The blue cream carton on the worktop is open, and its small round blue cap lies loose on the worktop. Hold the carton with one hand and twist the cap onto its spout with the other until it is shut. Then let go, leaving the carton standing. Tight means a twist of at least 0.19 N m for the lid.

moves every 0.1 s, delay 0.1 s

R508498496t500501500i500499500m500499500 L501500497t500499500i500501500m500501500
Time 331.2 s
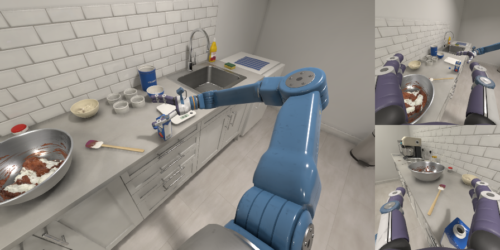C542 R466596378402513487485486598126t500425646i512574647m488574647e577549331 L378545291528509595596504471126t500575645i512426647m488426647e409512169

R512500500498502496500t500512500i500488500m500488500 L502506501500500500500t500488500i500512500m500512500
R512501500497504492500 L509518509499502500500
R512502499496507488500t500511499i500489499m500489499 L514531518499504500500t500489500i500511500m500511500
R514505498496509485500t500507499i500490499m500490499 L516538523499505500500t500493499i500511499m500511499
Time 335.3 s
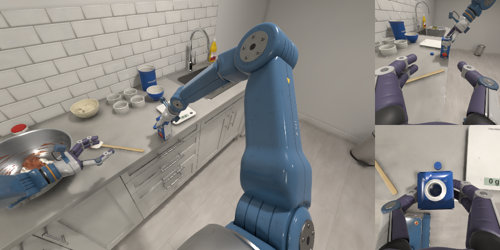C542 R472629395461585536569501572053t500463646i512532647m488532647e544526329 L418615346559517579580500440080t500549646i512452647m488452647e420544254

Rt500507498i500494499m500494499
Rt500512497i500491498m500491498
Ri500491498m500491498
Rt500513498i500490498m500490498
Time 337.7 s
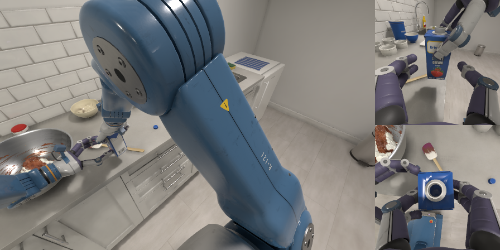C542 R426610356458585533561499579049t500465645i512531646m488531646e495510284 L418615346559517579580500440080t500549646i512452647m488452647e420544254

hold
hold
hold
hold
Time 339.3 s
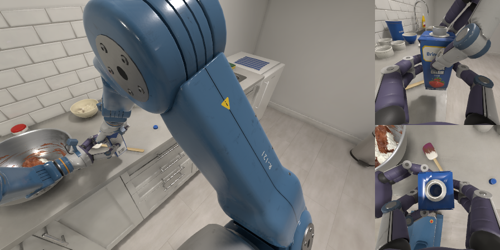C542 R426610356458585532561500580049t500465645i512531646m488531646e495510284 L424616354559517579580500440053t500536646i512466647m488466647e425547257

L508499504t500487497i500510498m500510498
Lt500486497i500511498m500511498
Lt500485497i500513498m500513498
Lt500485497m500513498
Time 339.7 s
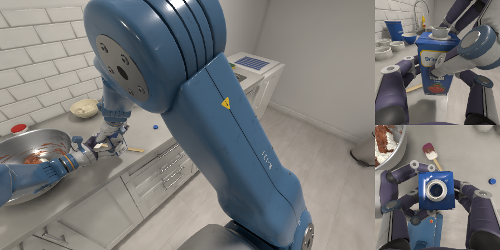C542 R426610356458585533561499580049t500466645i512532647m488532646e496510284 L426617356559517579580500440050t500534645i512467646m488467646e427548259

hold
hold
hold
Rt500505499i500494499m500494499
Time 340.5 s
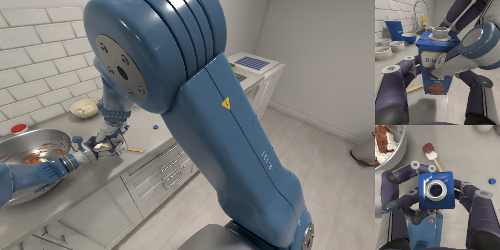C542 R426610356458585533561500580055t500463645i512535647m488535647e496510284 L426617356559517579580500440049t500534645i512468646m488468646e427548259

R505480494498502499500m500508500
R508467494497504498500t500496500i500505500m500505500
R513457498496505496500
R519462514495506495500
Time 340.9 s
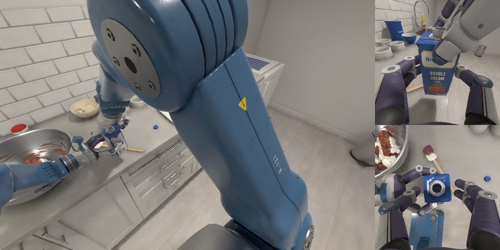C542 R428601355461586532564501577068t500457645i512542647m488542647e499507281 L426617356559517579580500440049t500534645i512468646m488468646e427548259

R523475532494507495500
R525492546495506495500
R525502553496505496500 L503499500500501500500
R524506553496505496500
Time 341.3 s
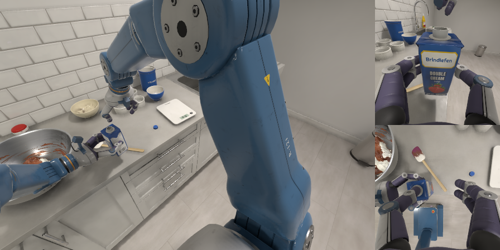C542 R437592369469591527570502571068t500457645i512542647m488542647e509505292 L426617356559517579580500440049t500534645i512468646m488468646e426548259

R525506550497506496500
R525506549498505496500
R525508549497505496500
R524516547496506495500
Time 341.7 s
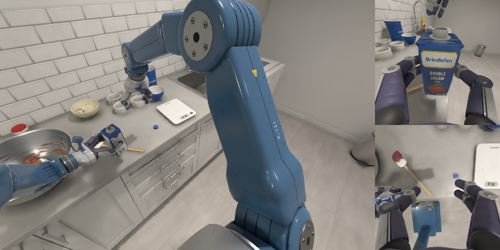C542 R448595394476594524576503565068t500457645i512542647m488542647e515516315 L426617356560517578580500439049t500534645i512468646m488468646e426548259

R522527542495507495500
R516540529495508494500
R512550515495508494500
R511559505494508493500
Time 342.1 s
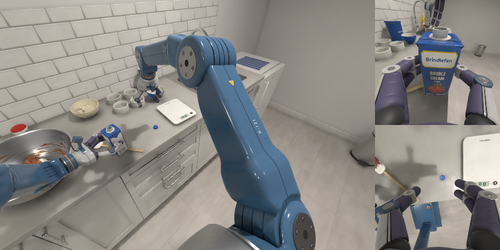C542 R455607406485597518581502558068t500457645i512542647m488542647e512528325 L426617356560518578580500440049t500534645i512468646m488468646e426548259

R511560500493507493500
R510551498494506494500
R509538495495505496500
R509524491496503497500
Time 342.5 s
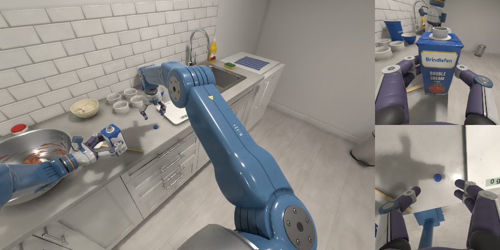C542 R457629409494599511586500550068t500457645i512542647m488542647e505545332 L426617356560518578580500440049t500534645i512468646m488468646e427548259

hold
hold
hold
hold
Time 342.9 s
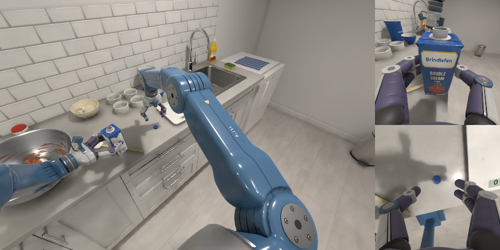C542 R457631411494599510587500549068t500457645i512542647m488542647e503550334 L426617356560517578580500439049t500534645i512468646m488468646e426548259

hold
R509521485t500512500i500488500m500488500
R508533484
R508539484t500512500i500488500m500488500
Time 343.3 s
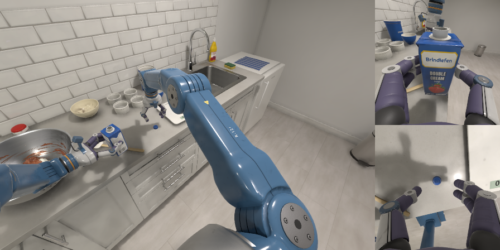C542 R457636411495599510587500549052t500465646i512534647m488534647e503553334 L426617356560517578580500439049t500534645i512468646m488468646e426548259

R509538485t500512500i500487500m500488500
R510533485t500512500i500487500m500488500
R510527485t500512500i500487500m500487500
R510521484t500502499i500498499m500498499
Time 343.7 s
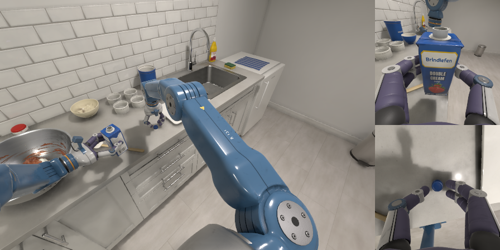C542 R456645410495599510587500549028t500477646i512522647m488523647e502558335 L426617356560517578580500439049t500534645i512468646m488468646e427548259

R510518483t500506498i500495498m500495498
R510513484497500498500t500502500i500498500m500498500
Rt500505500i500495500m500496500
Rt500504499i500495499
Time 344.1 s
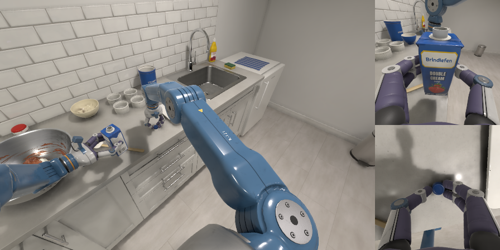C542 R456648411494599510587500549021t500481645i512518647m488519646e501561336 L426617356560517578580500439049t500534645i512468646m488468646e426548259

Rt500505499m500496499
Rt500506498m500495499
L503498498
hold
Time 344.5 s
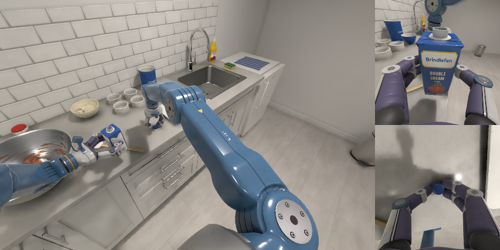C542 R456648411494599510587500549019t500481645i512517646m488518647e501561336 L426617356560517578580500439049t500534645i512468646m488468646e426548259

Ri500495499
hold
hold
hold
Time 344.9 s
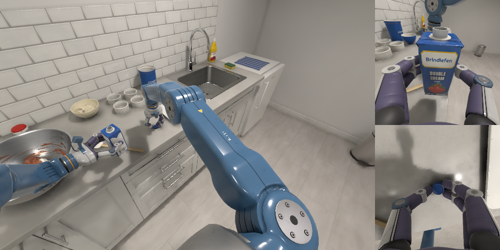C542 R456648411494599510587500549019t500481645i512517647m488518647e501561336 L426617356560517578580500439049t500534645i512468646m488468646e426548259

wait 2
R512511482
R514511478495500497500
R517511474493500495500
R519511470491500494500
R520511468490501494500
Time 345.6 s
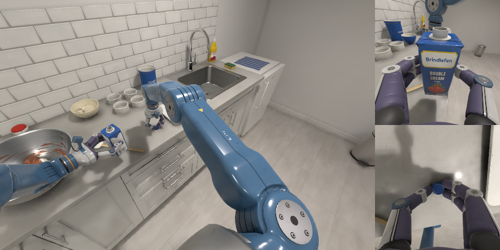C542 R457648409496600507587500549019t500481645i512517647m488518647e501560336 L426617356560517578580500439049t500534645i512468646m488468646e426548259

R520511470490501494500
R518510473492500495500
R515511477494500496500
R513511480495500497500
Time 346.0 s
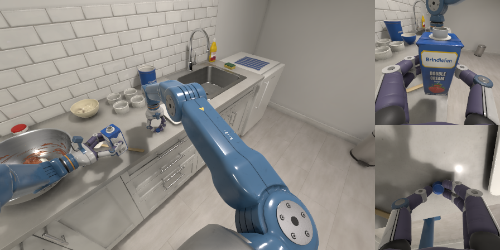C542 R460648404500600500587500549019t500481645i512517647m488518647e501558335 L426617356560517578580500439049t500534645i512468646m488468646e426548259

hold
hold
R511507484496493498500t500504499i500497499m500497499
R511505484496482498500t500501500i500499500m500499500
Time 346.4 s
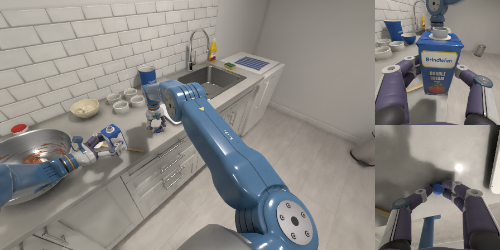C542 R460648403501600499587500550019t500481645i512517647m488518647e501559335 L426617356560517578580500439049t500534645i512468646m488468646e426548259

R511505484497466499500t500499500i500501500m500501500
R511506484497451499500t500497500i500503500m500503500
R511506484497443499500t500495500i500505500m500505500
R510507485496441499500t500492500i500509500m500508500
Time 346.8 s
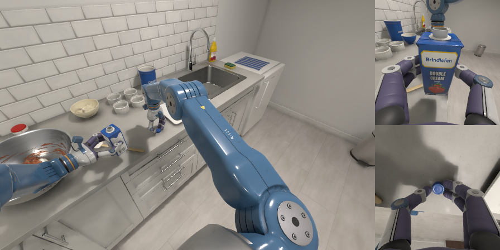C542 R461647403501600500540500592025t500478646i512520647m488520647e502557335 L426617356560517578580500439049t500534645i512468646m488468646e426548259

R510507486496441499500t500494500i500507500
R511508486496442499500t500497500i500504500m500504500
R511507486497442500500
R511507485497442500500
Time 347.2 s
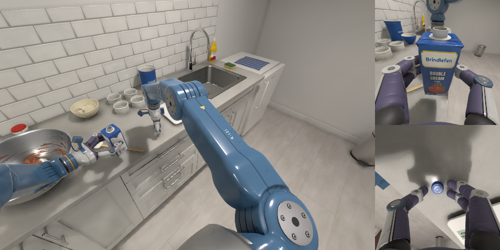C542 R461647403501600500469501595037t500473646i512526647m488526647e502557335 L426617356560517578580500439049t500534645i512468646m488468646e426548259

R510506485497441499500
R510507486497441499500
R510507487496441499500
R510507487496443499500
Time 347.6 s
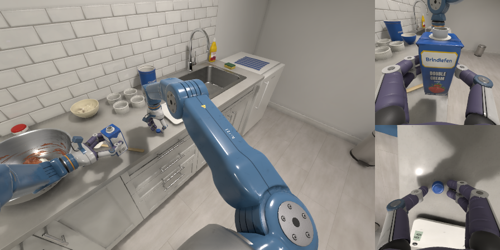C542 R461647403500600500409500541037t500473646i512526647m488526647e502556335 L426617356560517578580500439049t500534645i512468646m488468646e426548259

R509507487496441499500
R509507486497442499500
R510508485497441500500
R510507485496442500500
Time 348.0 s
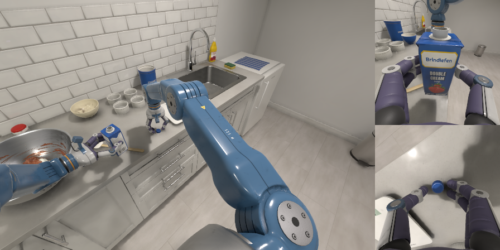C542 R461647403500600500408500461037t500473646i512526647m488526647e502557335 L426617356560517578580500439049t500534645i512468646m488468646e426548259

R510507486496442499500
R509507486497446499500
R509508485497465499500
R509507485497485498500
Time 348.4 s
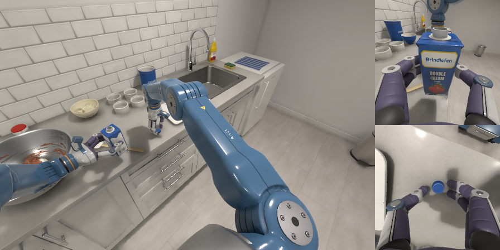C542 R461647404500600499465499406037t500473646i512526647m488526647e502558335 L426617356560517578580500439049t500534645i512468646m488468646e426548259

R510507485497497498500
hold
hold
hold
